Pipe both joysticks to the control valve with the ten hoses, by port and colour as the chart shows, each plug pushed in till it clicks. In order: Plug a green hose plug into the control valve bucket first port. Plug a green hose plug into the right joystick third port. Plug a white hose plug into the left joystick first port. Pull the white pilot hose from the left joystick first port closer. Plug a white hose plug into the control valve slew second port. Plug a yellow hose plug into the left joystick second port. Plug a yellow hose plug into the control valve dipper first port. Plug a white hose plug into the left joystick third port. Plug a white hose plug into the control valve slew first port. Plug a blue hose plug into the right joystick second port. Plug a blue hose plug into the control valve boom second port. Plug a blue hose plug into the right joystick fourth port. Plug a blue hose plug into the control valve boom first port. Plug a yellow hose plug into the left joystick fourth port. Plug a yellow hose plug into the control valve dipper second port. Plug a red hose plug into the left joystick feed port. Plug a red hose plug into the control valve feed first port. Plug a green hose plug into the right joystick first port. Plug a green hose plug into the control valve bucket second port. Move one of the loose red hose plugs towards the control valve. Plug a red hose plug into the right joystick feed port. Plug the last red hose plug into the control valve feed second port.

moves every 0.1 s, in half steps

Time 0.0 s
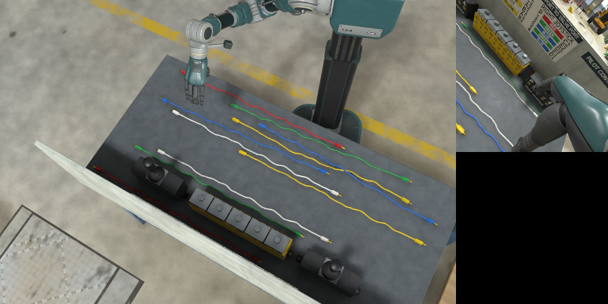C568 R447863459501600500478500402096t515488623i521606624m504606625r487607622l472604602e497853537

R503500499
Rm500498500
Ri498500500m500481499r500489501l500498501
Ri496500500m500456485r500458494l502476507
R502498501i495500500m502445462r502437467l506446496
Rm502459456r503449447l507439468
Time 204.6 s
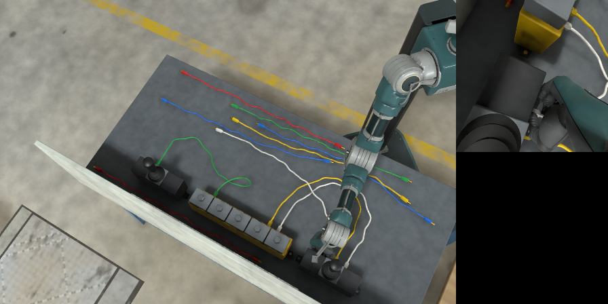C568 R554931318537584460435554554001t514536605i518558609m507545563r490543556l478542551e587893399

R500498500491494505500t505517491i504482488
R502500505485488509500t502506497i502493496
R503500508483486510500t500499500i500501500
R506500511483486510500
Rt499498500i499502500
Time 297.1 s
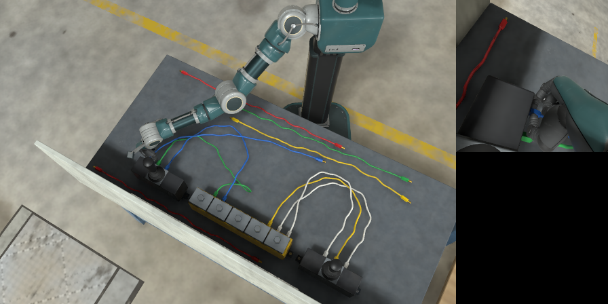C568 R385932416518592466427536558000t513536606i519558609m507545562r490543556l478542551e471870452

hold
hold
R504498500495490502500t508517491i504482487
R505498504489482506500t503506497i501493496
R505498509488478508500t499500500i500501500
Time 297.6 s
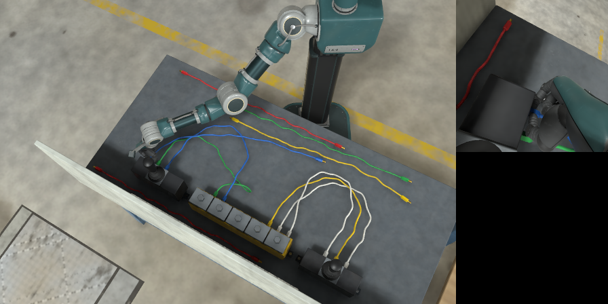C568 R385932416519591464423537552001t514535606i518558609m507545562r490543556l478542551e473873453

R506498511489478506500t498499500
R508500512494486504500t498498500i500502500
R509500510t499497500i500502500
R508500508t500494500i499507499m500500502r500499501l500499501
R508496508t502491501i499508499m500499506r500498504
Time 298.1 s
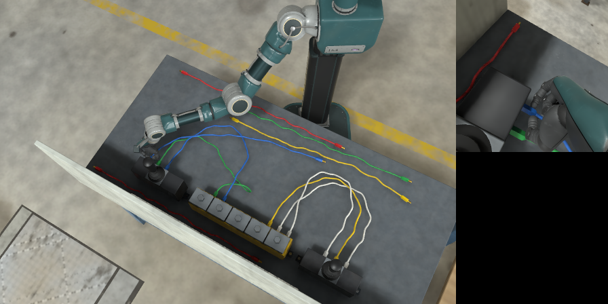C568 R386932418520590461417536542007t512531606i518562609m507545563r490543556l478542551e477877455

R510488508t504495500i499505499m500499508l501498505
R513476510t504499500m500499507r500499507l501499504
R526464515m499500505l501499506
R544456519500498500500m499500504r500500504
R569458516499492502500r500500502l500499503
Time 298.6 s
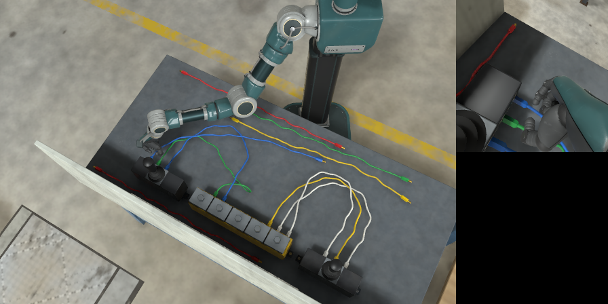C568 R391925421520590461417536542013t517527606i517567608m506543573r490541564l479539558e483882455

R590464512501484503500r500500502
R604478507503478503500l500500501
R606488501502474505500
R605496499502472505500
R605500499502470505500
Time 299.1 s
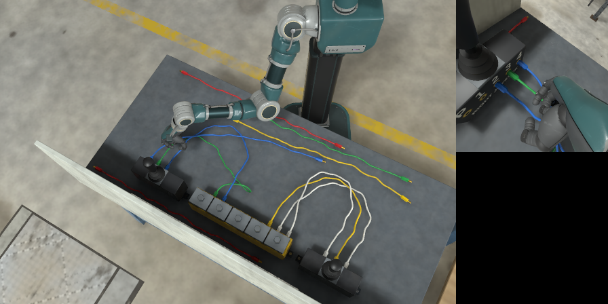C568 R417920423522592466409531526013t517527606i517567608m506543574r490541566l479539559e504894457

R606502497502470505500
R606500497502470505500
R606500497500470504500e572528541
R604500496500472506500e557530570
R604500496500472506500e539532597
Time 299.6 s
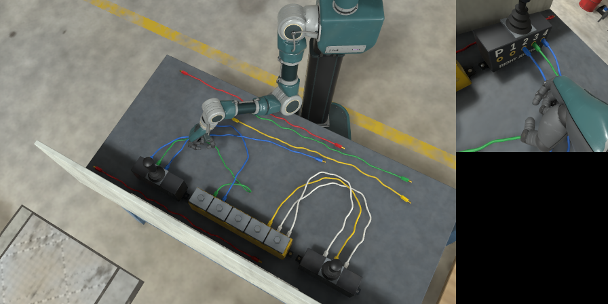C568 R445920422524593474403525501013t517527606i517567608m506543574r490541566l479539559e524903468

R606500497500470506500e523528610
R606500497498470504500e511520613
R606500495498472504500e500510613
R606500495498472506500e488502610
R606500495498470506500e475498605
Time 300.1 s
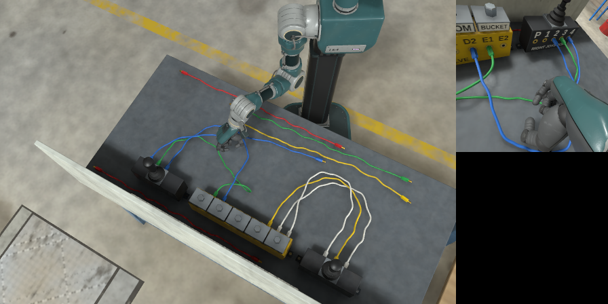C568 R472920421525595480405519476013t517527606i517567608m506543574r490541566l479539559e528907498

R604500496498470506500e464492596
R604502496496470505500e452486584
R606502495496472505500e442480571
R606502495496472505500e432478554
R606500495496470505500e430478533
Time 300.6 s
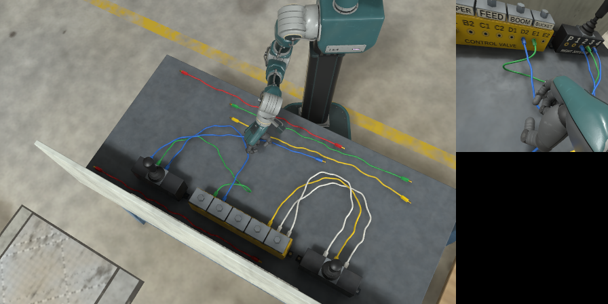C568 R500920421524596483414513451013t517527606i517567608m506543574r490541566l479539559e515903518

R606502497498470504500e458488517
R606502497496472505500e479494504
R606502495496472505500e489498495
R604506494496470505500e489500489
R603512493496472505500e502504490
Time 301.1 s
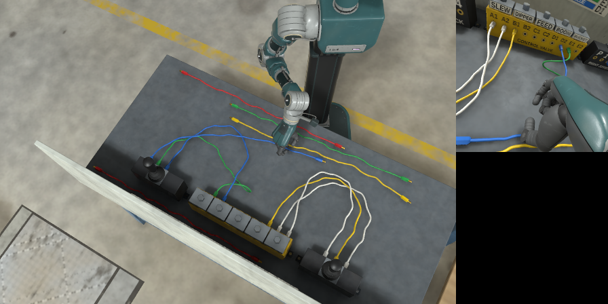C568 R528920420523596487429507430013t517527606i517567608m506543574r490541566l479539559e509902518

R599526496495472502500e510504496
R592540498495472502500
R568552498494470504500
R545556497494472504500e488494512
R520548498495476502500e482492512
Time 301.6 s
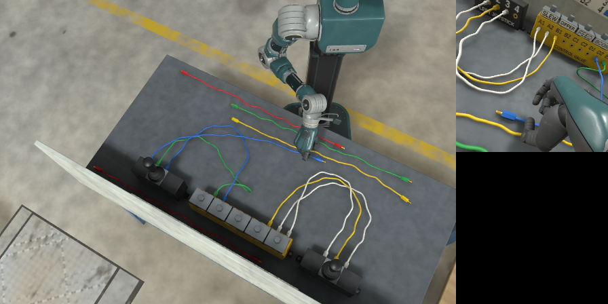C568 R548931419523597488449501414013t517527606i517567608m506543574r490541566l479539559e510902519

R509536499497480501500e476492510
R502518501498488499500
R500506500
hold
hold
hold
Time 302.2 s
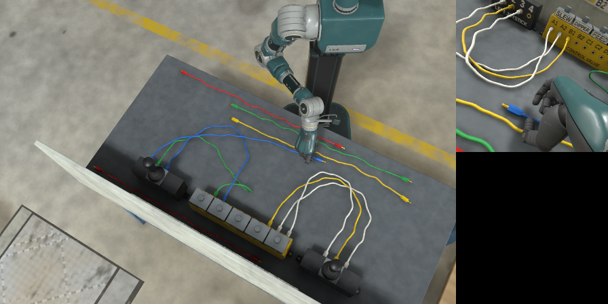C568 R549936419524596488458500409013t517527606i517567608m506543574r490541566l479539559e507901520

hold
hold
R500500500
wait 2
R503500499
hold
R508504497
R517510490502500501500
R525518487504502500500
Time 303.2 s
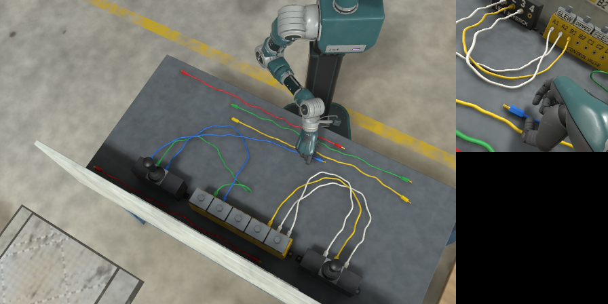C568 R550937418524596489458500409013t517527606i517567608m506543574r490541566l479539559e509902518

R526528485505502498500
R518532488505502498500
R509530495505502498500
R504520500
hold
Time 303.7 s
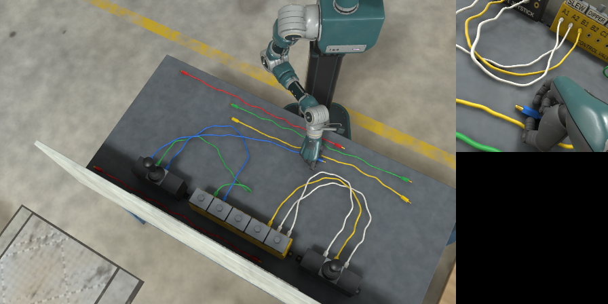C568 R554944416525596493456505410013t517527606i517567607m506543574r490541566l479539559e513903515

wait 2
Rt501502501i500497501
Rt501504501i501495501
R502504501i501495500
Rt501504500i501495500
Ri500495500
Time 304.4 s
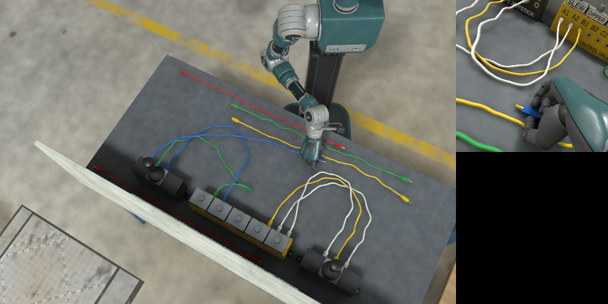C568 R554944416526596493456505410008t517529607i518562608m506543574r490541566l479539559e513904515

R501504498t500503500i500495500
Rt500503500i500495500
Rt500504500i501495500
Rt500500499i500497500
Rt501510495i502491495m500500499r500500499l500500499
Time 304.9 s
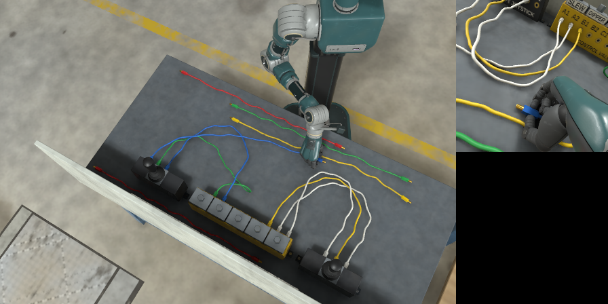C568 R555943416526596493456505410004t518531607i519556609m506543574r490541566l479539559e513904515

Rt502520489i503483488m500500497r500500497l501500497
Rt503526485i505478483
Rm500500497r500500497l501501497
R500504500498500504500t503524485m500500497r500500497l500500498
R499504502497500503500m500500497l500500498
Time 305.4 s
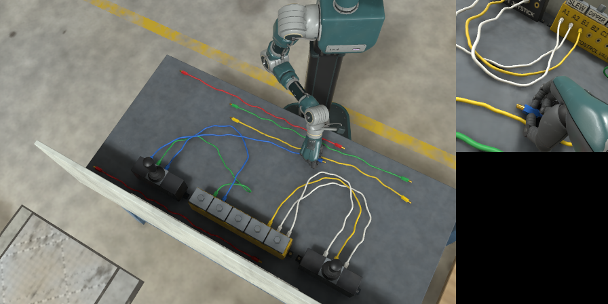C568 R555944416525596493456505410000t517534605i519555607m506543570r490541563l479540556e513904515

R501504503497500503500m500500497r500500497l500500498
hold
Rt503524485i505477483m500500497r500500497l500501498
R500504500
Rm500500497r499501498l500501498
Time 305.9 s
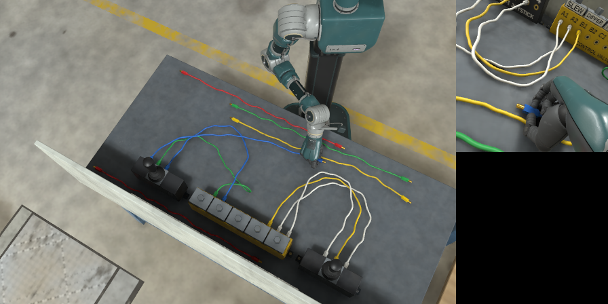C568 R555944416524597491456502410000t518535606i519555608m506543566r491541559l479540553e513903516

hold
hold
Rm500501499r500501499l500501499
hold
hold
R502500501
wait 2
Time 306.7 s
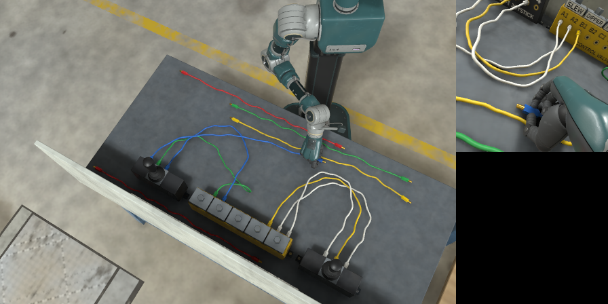C568 R555943416524597491456503410000t517535606i519556608m506544563r490542556l478542551e514904516

hold
R502500501
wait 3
Rm500501500r500501499
Rt502517490i503484489m500500503r500500502l500499501
Rt501504499i500498497m500500506r500498507l501498505
Rt501496502i499507499m500499510r500498508l501497506
Rt501495501i499508500r500499506l501498506
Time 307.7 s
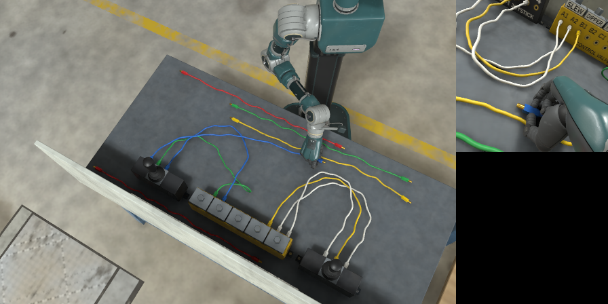C568 R555943416524597491456502410002t517534606i518559608m506544569r490540562l479540555e514903516

Rt500495500i499507500r500500504
Rt500495500i500503500m500500502l500500503
hold
Ri500499500
R502502501t500498501e488500497
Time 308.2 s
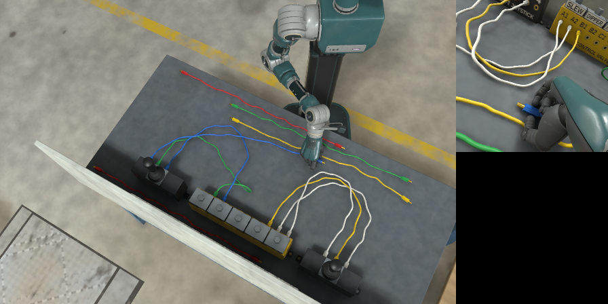C568 R555943416524597491456503410010t518529606i518565608m506544574r490540566l479539560e514903516

R499504502e481498494
Rt500499502i500499500
Rt499499502
hold
Rt498499501
Rt499502500i500497500
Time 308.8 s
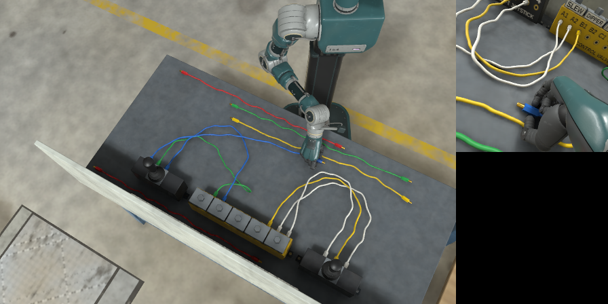C568 R554943416524597491456503410009t518529607i518564608m506544574r490540566l479539560e511903515

Rt499505500i500495500
hold
R500504500i500495500
Rt499503499i500495500
Rt499501499i500499499
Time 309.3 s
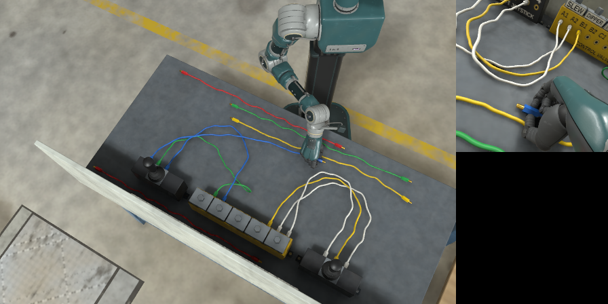C568 R555943416524597491456503410003t518532607i518558609m506544574r490540566l479539560e511903515

Rt500510495i502490494m500500498r500500498l500501499
Rt502519489i504482488m500500497r500500497l501500497
Rt503525485i505478484m500500497
Ri505479485m500500497r500500497l501500497
Rm500500497r500500497
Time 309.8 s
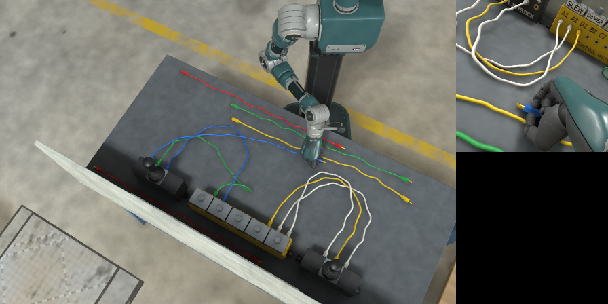C568 R554944416524597491456503410000t518534606i519556607m506544571r490540563l479539557e511903515

Rm500500497l501500498
Rt503524485i505479485m500500497r500500497l500500498
hold
Ri505478484m500500497r500501497l500500498
hold
Rm500500497r500501498l500501498
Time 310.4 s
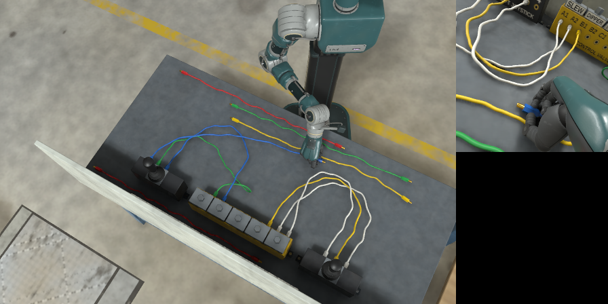C568 R554944416524597491456503410000t518535606i519556607m506544565r490541558l479539553e511903515

hold
hold
R501496498t503524484m500501499r499501499l500501499
R500488500
R498472499498506499500
R496454500497514501500e499502493
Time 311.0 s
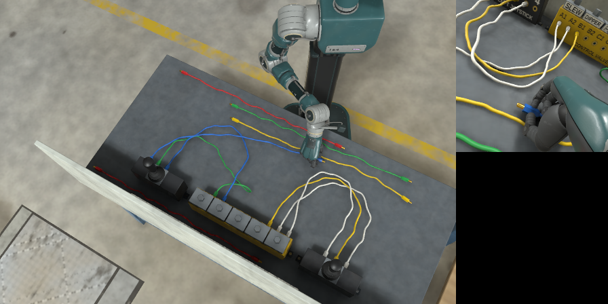C568 R554941416524597490455502411000t518535606i519556607m506545563r490542556l478541551e512903515

R487438501497520501500e493502482
R472430499497524501500e498504484
R453436498499524502500e501502492
R434444498499524502500e495500496
R417458495497526501500e484496502
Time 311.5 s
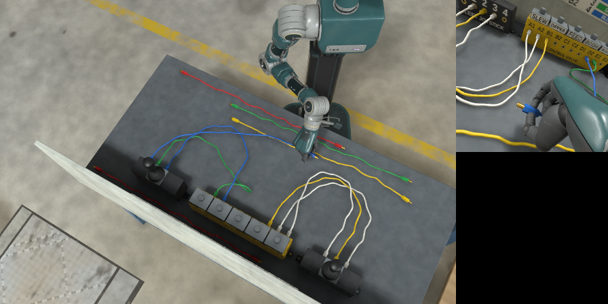C568 R544925415520597484437500422000t518535606i519556607m506545563r490542556l478541551e511904512

R410472497497526503500e493496510
R408482496498524504500e495496511
R408488496498524504500e489496506
R406492495498526504500e480494502
R405494495499526502500e478494500
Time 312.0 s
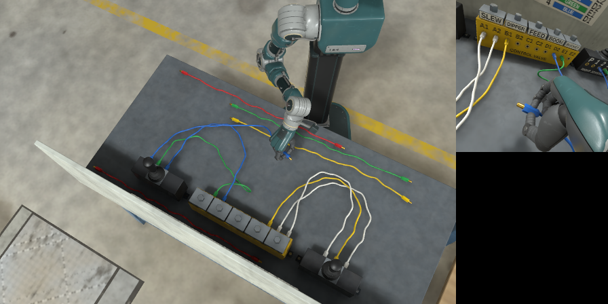C568 R518920413514597478421498439000t519535606i519556607m506545563r490542556l478541551e508903514

R405494495499526502500e479494498
R406490495498526504500e479496493
R413488496498526504500e483498489
R421486497498524504500e487500486
R434486498498522504500e489502485
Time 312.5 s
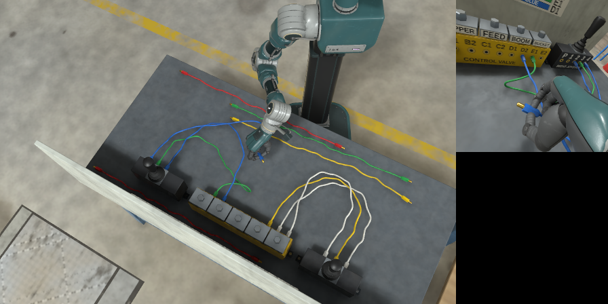C568 R494918411508597475409496458000t519535606i519556607m506545563r490542556l478541551e503902512

R449488498498518504500e491502485
R472492499499510502500
hold
hold
hold
R502500501
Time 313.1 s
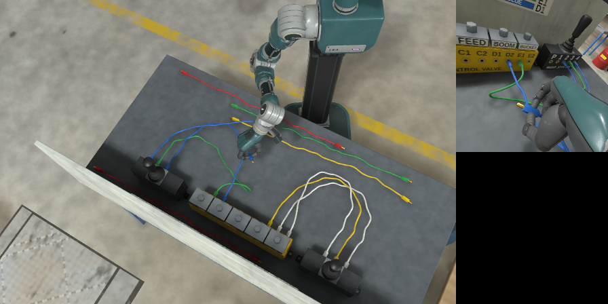C568 R486916411504596474406495466000t519535606i519556607m506545563r490542556l478541551e502902509

B500500501
B503504510
B509511526
B514519544
B518525558
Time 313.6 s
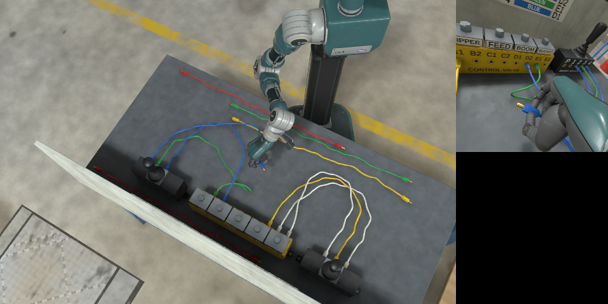C568 R501916400507596474409495458000t519535606i519556607m506545563r490542556l478541551e506902502

B520528564
B520527562
B517523554
B512517541
B506510523
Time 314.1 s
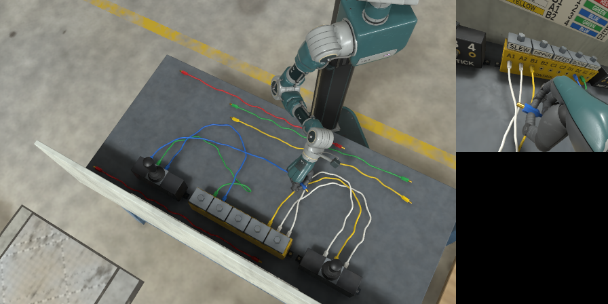C568 R536917380511597476419495441000t519535606i519556607m506545563r490542556l478541551e522902480

hold
hold
hold
hold
hold
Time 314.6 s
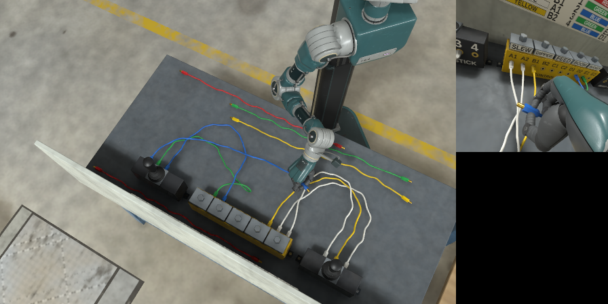C568 R536917380512596476420495441000t519535606i519556607m506545563r490542556l478541551e523902479

hold
hold
hold
R486500503499510502500
R469504506498522504500
